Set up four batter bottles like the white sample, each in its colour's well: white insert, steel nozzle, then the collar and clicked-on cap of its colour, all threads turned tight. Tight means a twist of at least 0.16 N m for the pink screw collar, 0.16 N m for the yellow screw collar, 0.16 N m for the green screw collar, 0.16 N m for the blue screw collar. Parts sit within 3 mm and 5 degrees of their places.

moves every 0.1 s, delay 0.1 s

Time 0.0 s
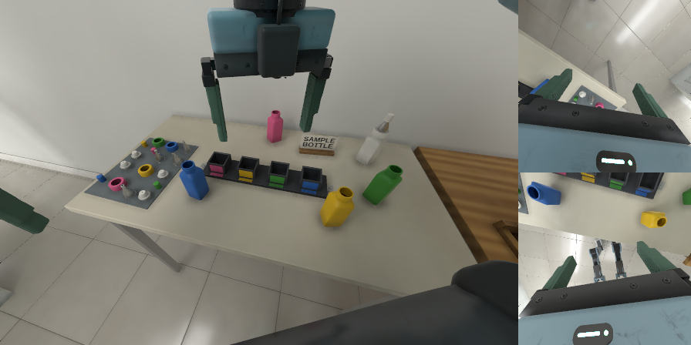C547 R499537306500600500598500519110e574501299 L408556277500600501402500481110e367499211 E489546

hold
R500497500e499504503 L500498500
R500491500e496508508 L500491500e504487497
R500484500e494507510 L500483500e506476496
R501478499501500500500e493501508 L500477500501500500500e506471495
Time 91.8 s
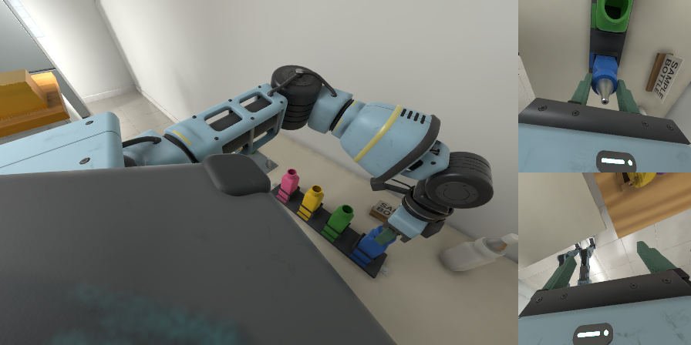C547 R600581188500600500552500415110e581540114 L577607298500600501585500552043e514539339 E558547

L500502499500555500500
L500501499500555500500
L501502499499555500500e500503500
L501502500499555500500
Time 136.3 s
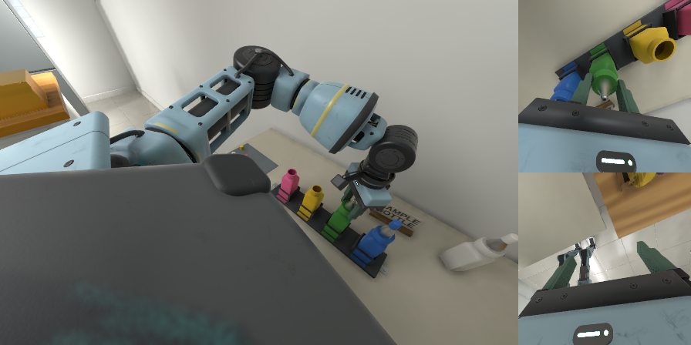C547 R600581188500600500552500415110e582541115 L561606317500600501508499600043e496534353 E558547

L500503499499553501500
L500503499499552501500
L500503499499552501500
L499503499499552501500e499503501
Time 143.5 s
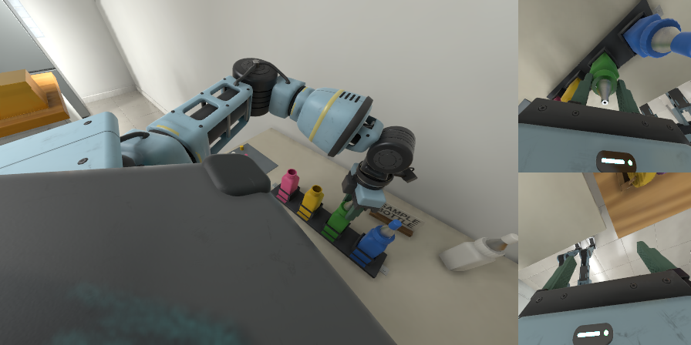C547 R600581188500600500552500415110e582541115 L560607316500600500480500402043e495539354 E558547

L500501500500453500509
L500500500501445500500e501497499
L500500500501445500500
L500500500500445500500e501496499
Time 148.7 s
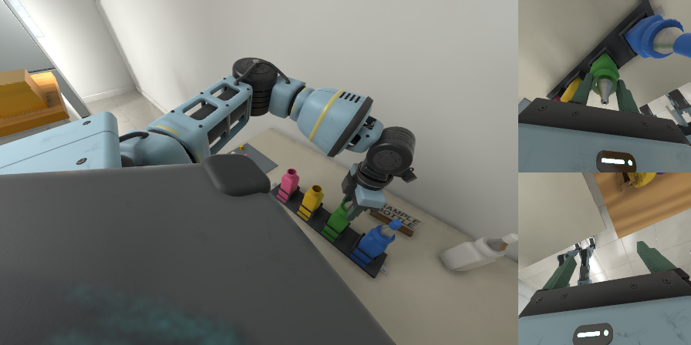C547 R600581188500600500552500415110e581540114 L560607316500600500482501402043e495539354 E558547

L500501499499453500500
L501500500500445500500
L500500501501445500500e499496500
L500500501501445499500
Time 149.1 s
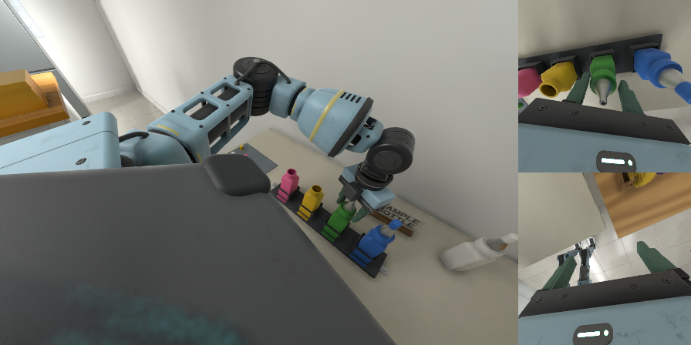C547 R600581188500600500552500415110e581541114 L560608316500600500546500411053e495538354 E558547

L500499500500445499500
L500500500500445500500e500498500
L500500500500445500500
L500500500500444500500e501496499
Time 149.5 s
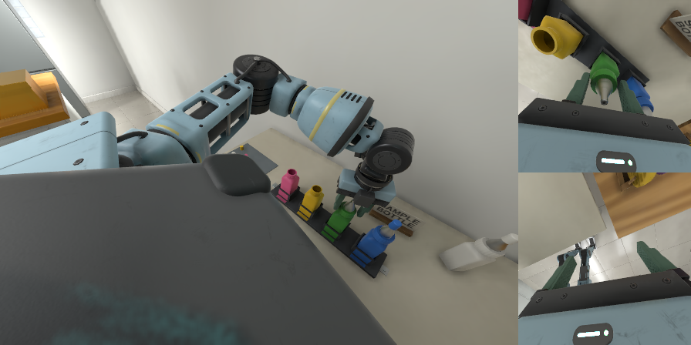C547 R600581188500600500552500415110e581541114 L561607316500600500596500474053e495537353 E558547

L500500500500445500500
L500499500501445500500
L500500500501445500500e501497499
L500500500500445500500
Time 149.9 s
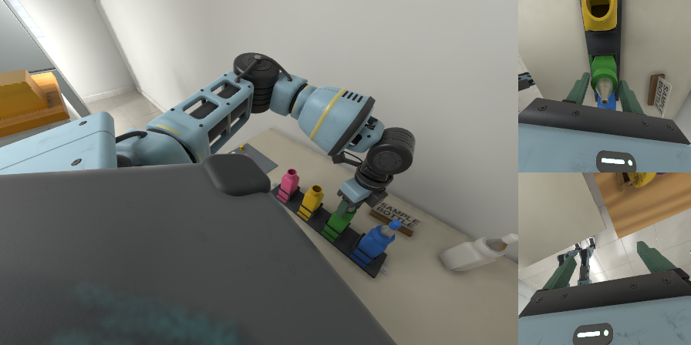C547 R600581188500600500552500415110e581541114 L560608316500600501578500562053e496536353 E558547

L500500500500445500500e501496499
L499500500500445500500
L500499500501445499500
L500500500501445500500e501496499
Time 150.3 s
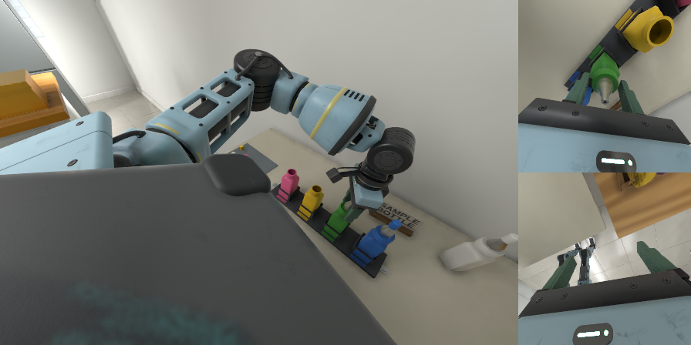C547 R600581188500600500552500415110e581541114 L560607316500600500517500599053e496535353 E558547

L500500500500445500500
L501499500500445499500e499496500
L500500500500444500500
L499500500500445500500e501497499
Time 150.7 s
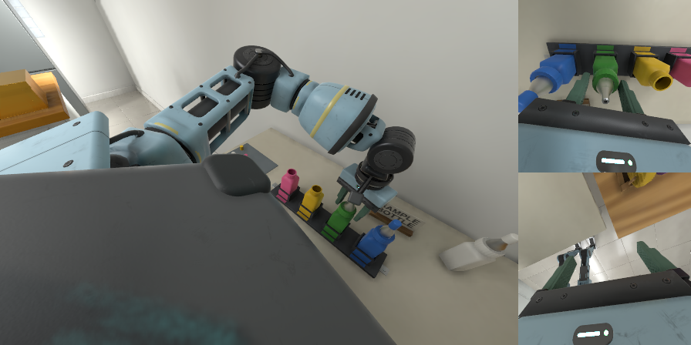C547 R600581188500600500552500415110e581541114 L560607316500600500438500579053e496534353 E558547

L500500499500453500484
L500500499500491500500
L500500500500531500500e500500500
L500501500500550500500
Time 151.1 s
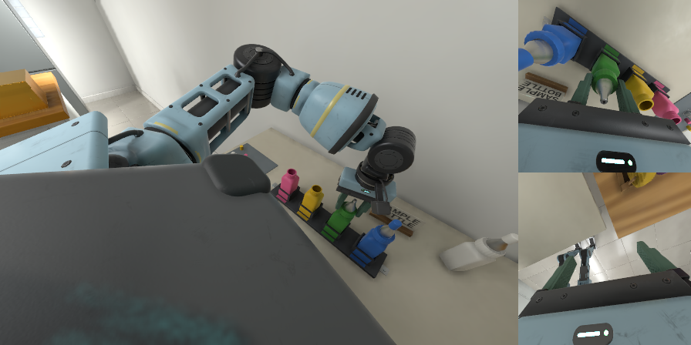C547 R600581188500600500552500415110e581541114 L560607316499600500414500551043e496533352 E558547

L500501500500554500500
L500501500500554500500e500502500
L501501500499554500490
L501501500499554500500
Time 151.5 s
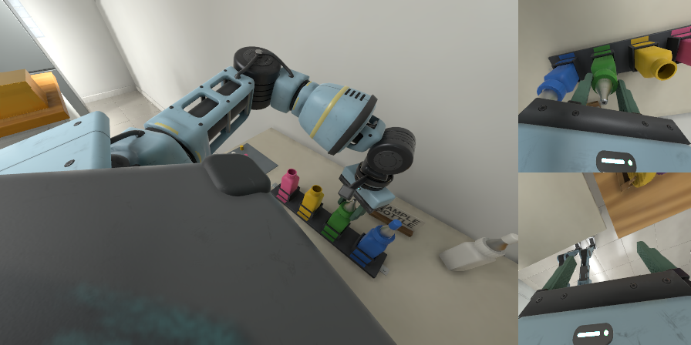C547 R600581188500600500552500415110e582541114 L560607316500600500478500597043e496534353 E558547

L501501500499553500500e499502501
L500501499500554500500
L500501499500554500500
L501501499499554500500e499503501
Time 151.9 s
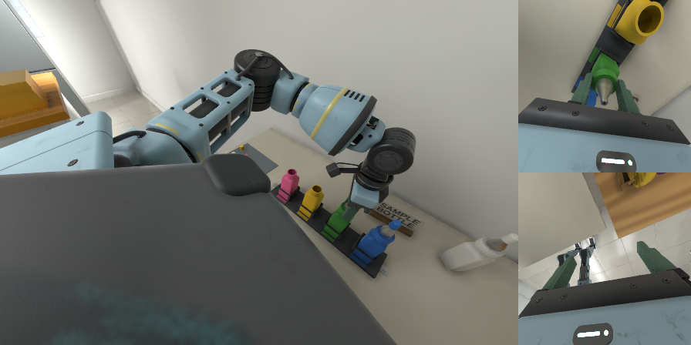C547 R600581188500600500552500415110e582541114 L560607316500600501555499583043e496535353 E558547

L501501500499553500500
L500501499499554500500
L500501499499554500500e499502501
L500501499499553500500
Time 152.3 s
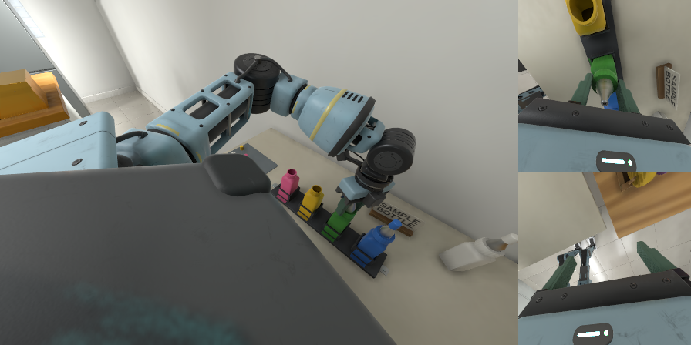C547 R600581188500600500552500415110e581541114 L560607316500600501599500517043e495537353 E558546

L501501499499553500500
L500501499499554500500e498501501
L500501500499554500500
L500501499499554500500
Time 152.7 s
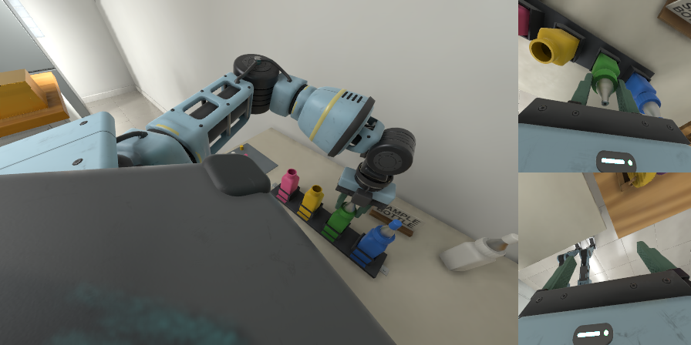C547 R600581188500600500552500415110e581541114 L560608316500600501580500441043e495537353 E558547

L501501499499550500500e500502500
L500501499499532500500
hold
hold
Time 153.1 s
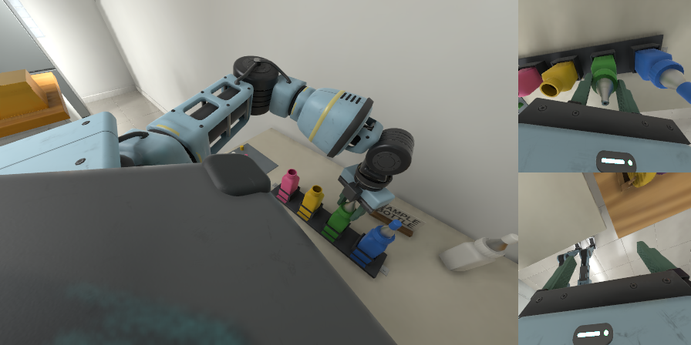C547 R600581188500600500552500415110e582541114 L560608316500600500535500407042e495538353 E558547

hold
L501501499500509500500
L501501499500515500500
L502501499499511500500
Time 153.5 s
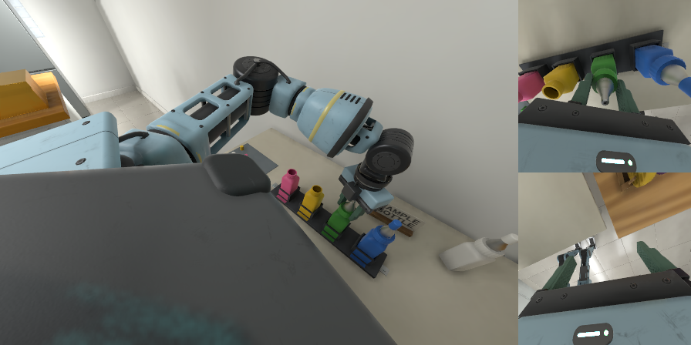C547 R600581188500600500552500415110e582541114 L560608316500600500528500404042e495538354 E558547

L502501499
hold
hold
L502501499500503499512
hold
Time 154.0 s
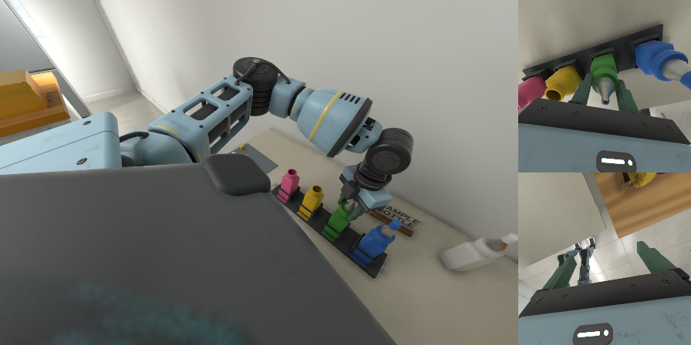C547 R600581188500600500552500415110e582541114 L560608316500600500524500403042e495538354 E558547

L502501499
hold
L500490500500499500500
L500473500500496500500
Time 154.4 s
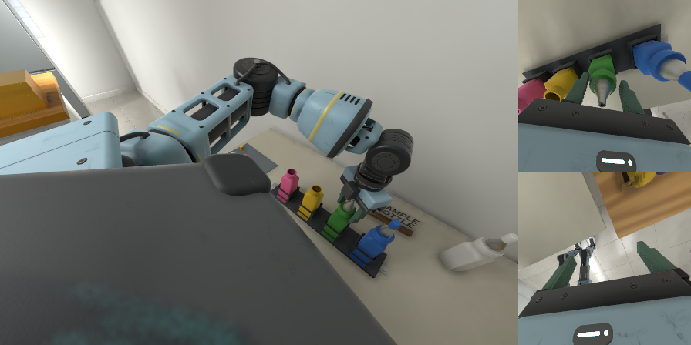C547 R600581188500600500552500415110e581541115 L560608316501600500521500402054e495539354 E558547

L498459502500494500500e494477500
L493452504500493500500
L481460510500492500474
L467480518500492501500
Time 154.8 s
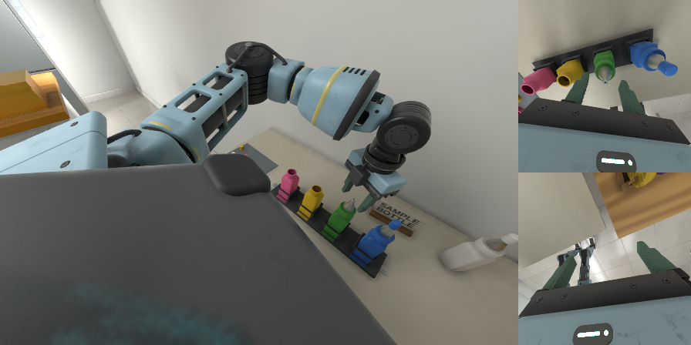C547 R600581188500600500552500415110e581541115 L559592317501600500529500404054e492530354 E558547

L458499524500492501500
L455513525500491500500
L456520523500492500500e452512512
L457522523500492501500e451511509
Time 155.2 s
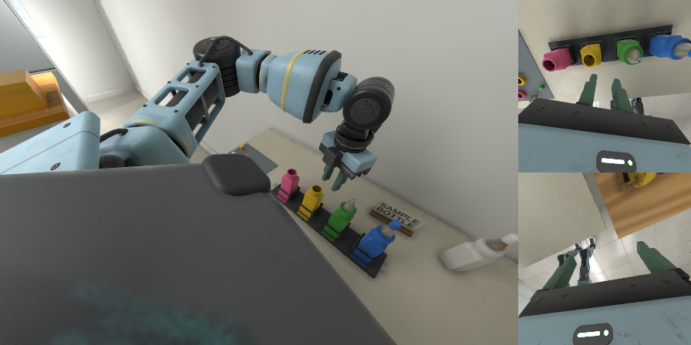C547 R600581188500600500552500415110e581541114 L543589326501600500541500409028e474531360 E558547

L457521523500492501500e449513506
L456521523500492500500e448516502
L456521523500492500500e447515498
L456522524500492501500
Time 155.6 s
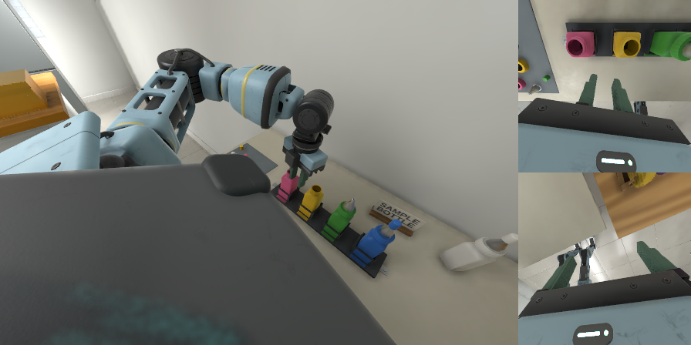C547 R600581188500600500552500415110e581540114 L523599336501600500552499414028e451537363 E558547

L457522524500492501500
L457522523500492500500
L457522523500492500500
L457522523500492500500
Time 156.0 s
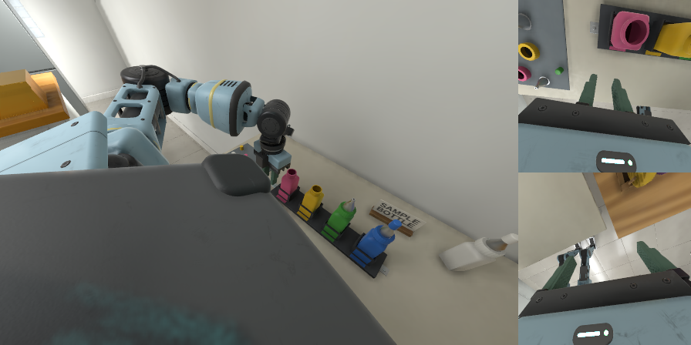C547 R600581188500600500552500415110e581541114 L504609347501600500562499422028e429544359 E558547

L456522523501492501500
L457521523501492501500
L461519521500493500500e468507477
L468516518500494500500e475506481
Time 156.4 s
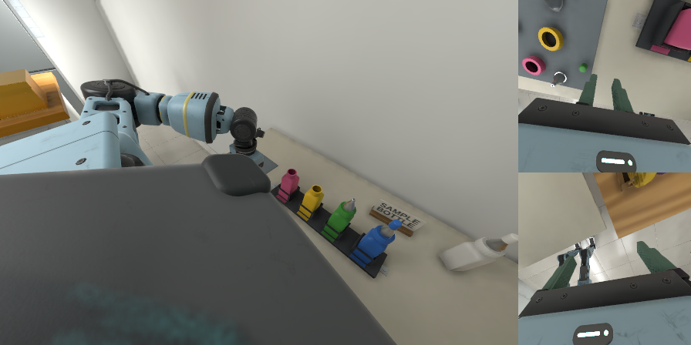C547 R600581188500600500552500415110e581541114 L483619358500600500572500431028e407549347 E558547

L479510512500496500500e485504488
L491504505
hold
hold
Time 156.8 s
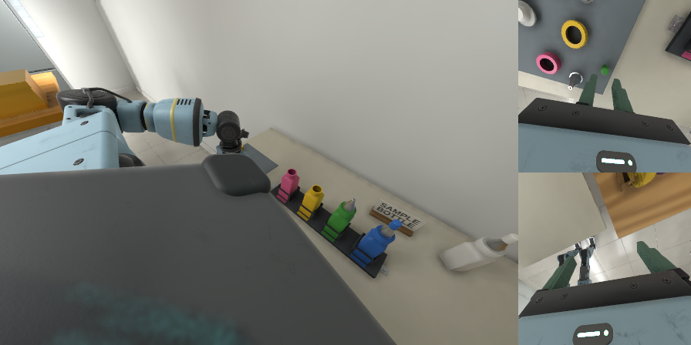C547 R600581188500600500552500415110e581541114 L475623362501600500575499434028e403550344 E558547

hold
L500516500
L500532500
L500535499
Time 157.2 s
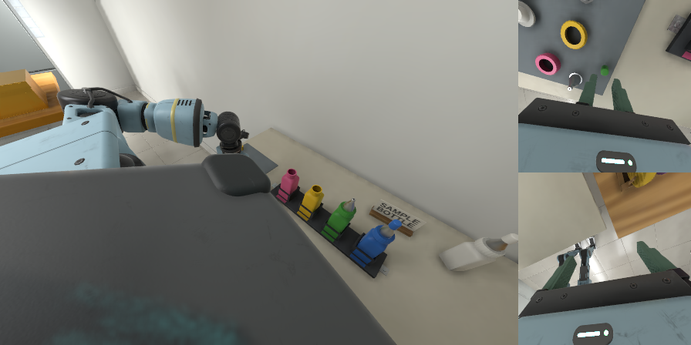C547 R600581188500600500552500415110e582541115 L476626363500600500575500434028e404550345 E558547

L501529500
L500516500
L500505499
hold
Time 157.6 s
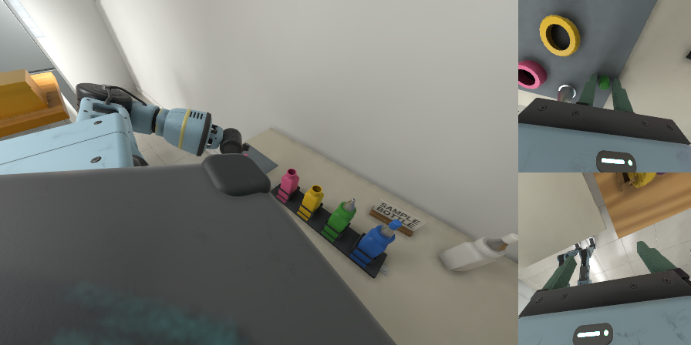C547 R600581188500600500552500415110e581541114 L476638362500600500575500434028e408549348 E558547

hold
L500499501500500500472
hold
L500500500
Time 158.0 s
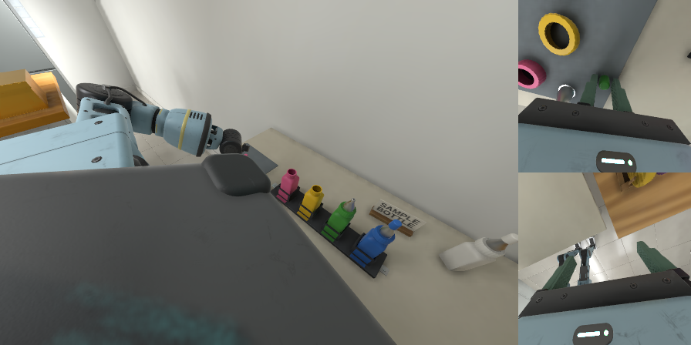C547 R600581188500600500552500415110e581541114 L476638362500600500575500434019e408549348 E558547

hold
L501498499
L508486496500498500500
L517474491500496500500
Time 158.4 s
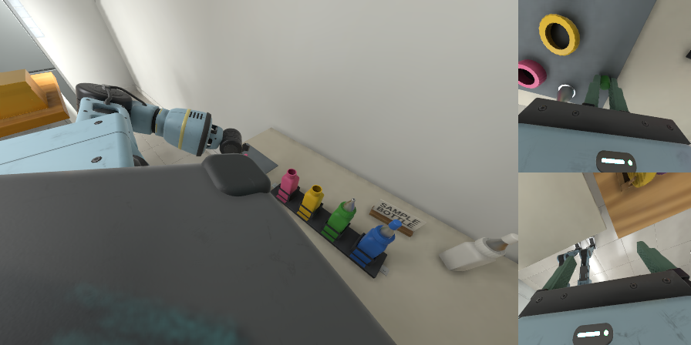C547 R600581188500600500552500415110e581541114 L477635362500600500576500435017e408549348 E558547

L529471484500494500500
L539474480500492500500
L543476478500491500500
L543476477500490500500
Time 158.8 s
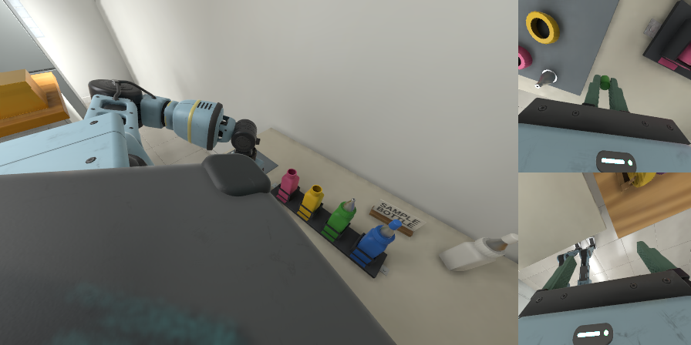C547 R600581188500600500552500415110e581541114 L490625355500600500582500443017e414548352 E558547

L543476477500490500500e543490519
L543477477500491500500e546486517
L543476477500491500500
L542477477500490500500
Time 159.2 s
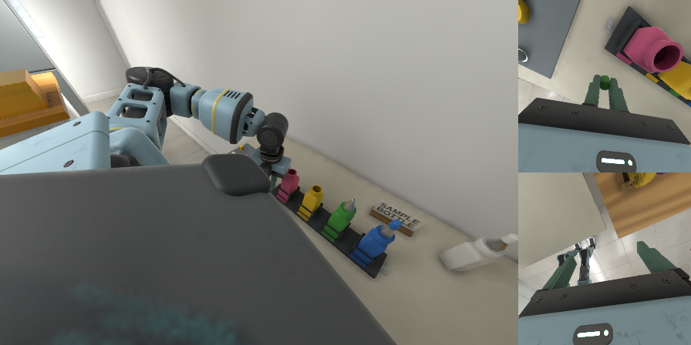C547 R600581188500600500552500415110e581541114 L511613343500600500590500457017e438542362 E558547

L543476478500490500500
L542477477500491500500
L542476477500491499500e548483499
L543476477500491499500e549481495
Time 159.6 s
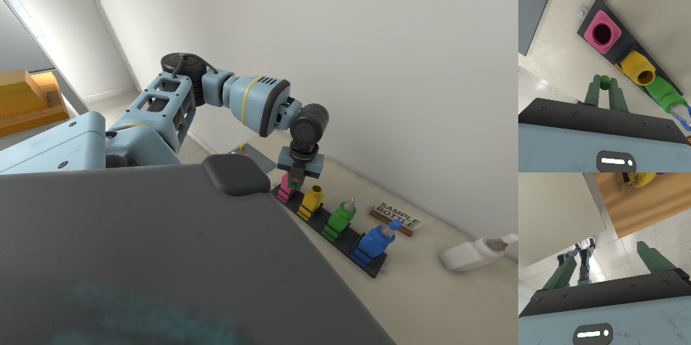C547 R600581188500600500552500415110e581540114 L527604334500600500595500468017e455538363 E558547

L543476477500491500500
L543477477500491500500
L542476478500490499500
L541477478500491499500e541486484
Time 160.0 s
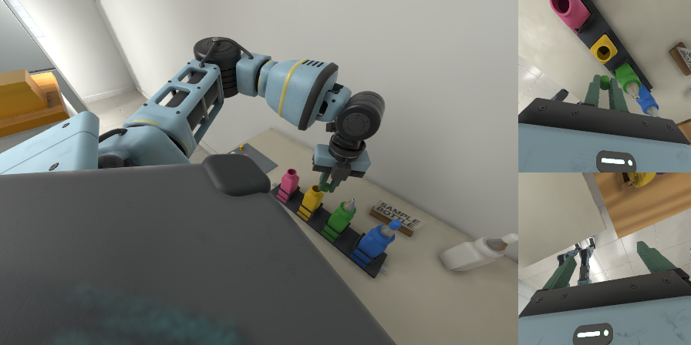C547 R600581188500600500552500415110e581540114 L546593324500600500598500482017e476531360 E558547

L535480481500493500500e536486483
L526485485500494500500e526489486
L515492492
hold
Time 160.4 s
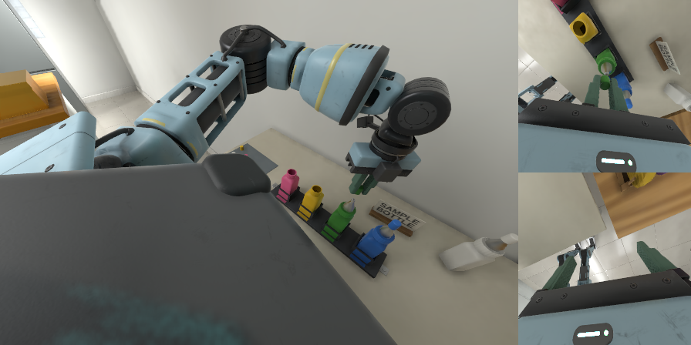C547 R600582188500600500552500415110e581541115 L560585316500600500600500493017e493525352 E558547

hold
hold
hold
L500500500
L500507500
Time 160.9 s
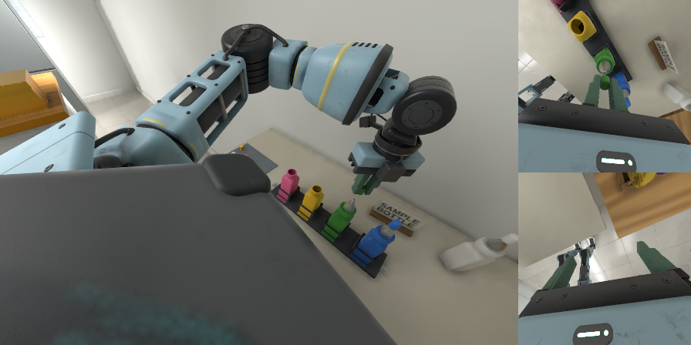C547 R600581188500600500552500415110e581541114 L560585316500600500600500493017e493525352 E558547

L499520500
L499527499
L500523500
L500513500
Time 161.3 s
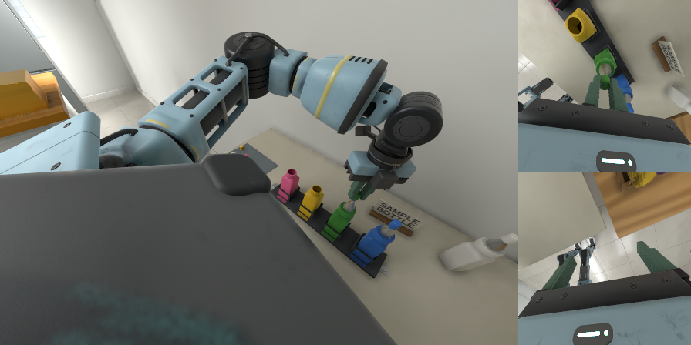C547 R600581188500600500552500415110e581541114 L560592316500600500600500493017e493529353 E558547

L499505500
hold
hold
L500506500
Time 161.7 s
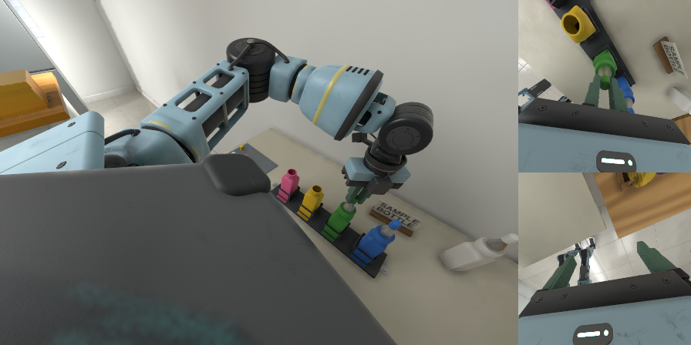C547 R600581188500600500552500415110e582541115 L560595316500600500600500493017e494530353 E558547

L500510500
L499513500
L499514500
L499515500
